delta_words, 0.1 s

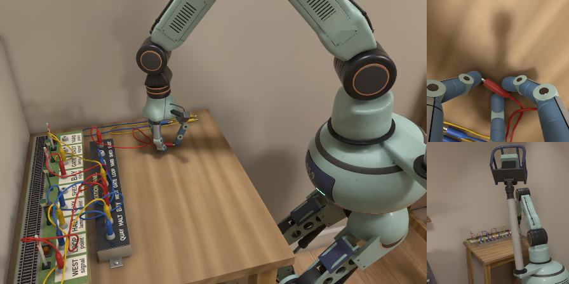R -128 597 897, 3 100 1, -95 4 -30, 26, tips 0 -33 147, 13 7 146, -13 7 146. Base. Camera 612, 0 55 83, 100 0 0

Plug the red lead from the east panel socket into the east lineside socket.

R down 1 tipaway 0 close 1t500499500i500500500m501499500 B500500500
